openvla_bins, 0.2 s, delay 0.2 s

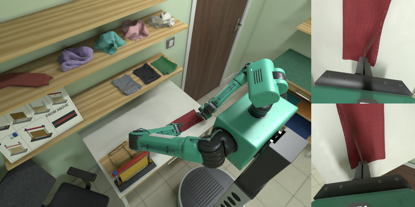R 375 105 1686, -19 37 91, -54 -81 22, 2. L 92 253 1570, -21 34 92, 50 84 -20, 2. Base. Camera 1405, -1 -63 -77

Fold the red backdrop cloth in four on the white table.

129 128 127 127 128 127 37 128 129 127 128 128 128 37 128 128 128
